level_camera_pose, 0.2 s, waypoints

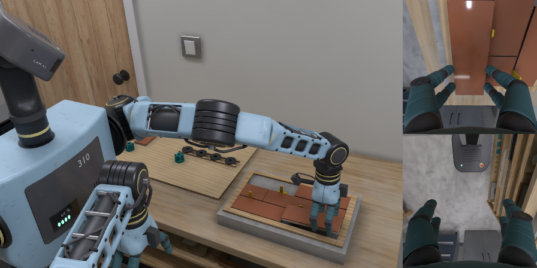R -160 621 526, 0 100 0, 48 0 88, 112, tips 19 -66 131, 19 66 131, -19 66 131, -19 -66 131. L 276 753 771, 4 100 -2, 48 0 88, 52, tips 19 34 131, 19 -34 131, -19 -35 131, -19 34 131. Base. Camera 832, -4 52 86, 100 7 0
R460655381500600500548500588112t500500500i500500500m500500500r500500500 L569688443504600498548500588052t500500500i500500500m500500500r500500500 B500500500

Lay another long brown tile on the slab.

L569690443509600498548498588037t500485497i500525494m500525494r500476494
